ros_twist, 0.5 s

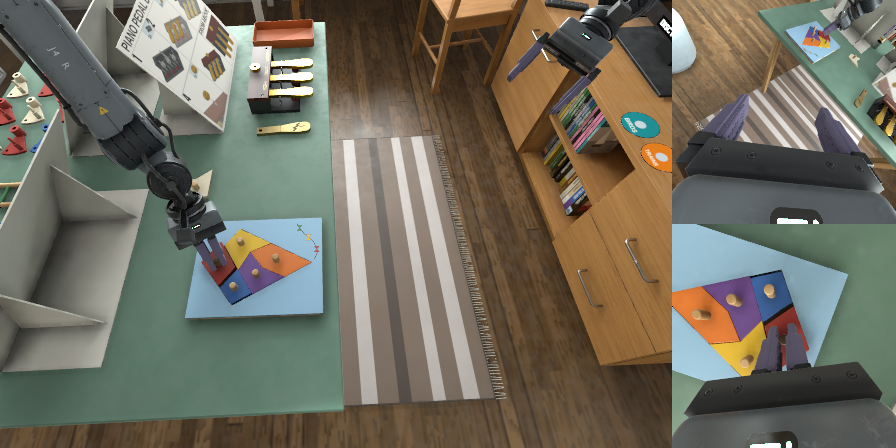R 325 -537 823, 42 -6 -90, -6 -100 4, 12. L 456 144 1028, 5 -82 -58, -97 -17 17, 94. Camera 717 -476 1494, -42 25 -87, 55 84 -2

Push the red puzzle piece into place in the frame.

right_twist: {linear: {x: 0.010, y: 0.002, z: -0.001}, angular: {x: 0.02, y: -0.08, z: 0.00}}
right_gripper: {position: 0.000}
left_twist: {linear: {x: 0.000, y: 0.000, z: 0.000}, angular: {x: 0.00, y: 0.00, z: 0.00}}
left_gripper: {position: 0.094}
